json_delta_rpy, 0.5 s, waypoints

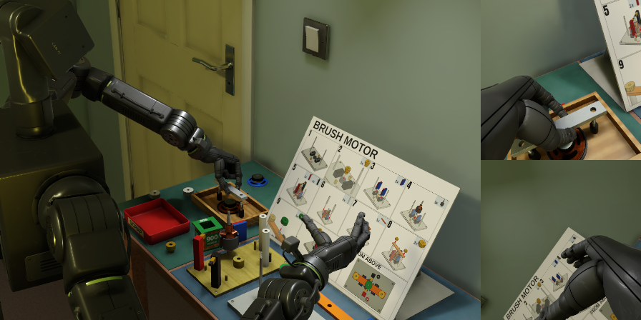R 505 -220 250, 42 89 16, 90 -43 1, 81, tips 13 -10 103, 18 89 104, 3 90 105, -11 90 102, -24 88 86. L 533 247 71, 5 -44 -90, -99 -14 1, 7, tips 13 -24 104, 13 -51 106, 5 -37 56, -8 -35 50, -18 -34 45. Base. Camera -99 -1059 884, 40 80 -45, 90 -45 0

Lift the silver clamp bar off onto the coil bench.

{"right": {"position": {"x": -0.1, "y": -0.1, "z": 0.1}, "rotation": {"roll": -0.1, "pitch": 0.0, "yaw": 0.0}}, "left": {"position": {"x": -2.3, "y": 3.6, "z": 4.1}, "rotation": {"roll": 0.0, "pitch": 0.0, "yaw": 1.2}, "grip": 0.00, "thumb": {"thumb_x": 0.7, "thumb_y": -5.7, "thumb_z": -1.2}, "index": {"index_x": 0.7, "index_y": 5.8, "index_z": -1.6}, "middle": {"middle_x": -0.1, "middle_y": 0.0, "middle_z": -0.2}, "ring": {"ring_x": 0.0, "ring_y": -0.1, "ring_z": -0.1}, "little": {"little_x": 0.2, "little_y": 0.0, "little_z": -0.1}}, "base": {"forward": -0.1, "left": 0.1, "turn_left": 0.0}}
